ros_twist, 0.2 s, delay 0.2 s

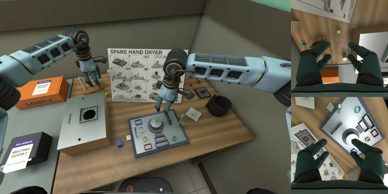R 433 -89 963, 0 0 -100, -87 50 0, 58, tips 19 -37 131, 19 37 131, -19 37 131, -19 -37 131. L 591 275 968, -1 0 -100, -98 -18 1, 42, tips 19 28 131, 19 -30 132, -19 -30 132, -19 30 132. Base. Camera 131 1 1392, 63 0 -78, 1 -100 0

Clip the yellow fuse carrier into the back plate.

right_twist: {linear: {x: 0.000, y: 0.000, z: 0.000}, angular: {x: 0.00, y: 0.00, z: 0.00}}
right_gripper: {position: 0.058}
right_thumb: {thumb_x: 0.000, thumb_y: 0.000, thumb_z: 0.000}
right_index: {index_x: 0.000, index_y: 0.000, index_z: 0.000}
right_middle: {middle_x: 0.000, middle_y: 0.000, middle_z: 0.000}
right_ring: {ring_x: 0.000, ring_y: 0.000, ring_z: 0.000}
left_twist: {linear: {x: -0.002, y: 0.000, z: -0.154}, angular: {x: 0.00, y: 0.00, z: 0.00}}
left_gripper: {position: 0.039}
left_thumb: {thumb_x: 0.000, thumb_y: 0.000, thumb_z: 0.000}
left_index: {index_x: 0.000, index_y: 0.000, index_z: 0.000}
left_middle: {middle_x: 0.000, middle_y: 0.000, middle_z: 0.000}
left_ring: {ring_x: 0.000, ring_y: 0.000, ring_z: 0.000}
cmd_vel: {linear: {x: 0.000, y: 0.000}, angular: {z: 0.00}}
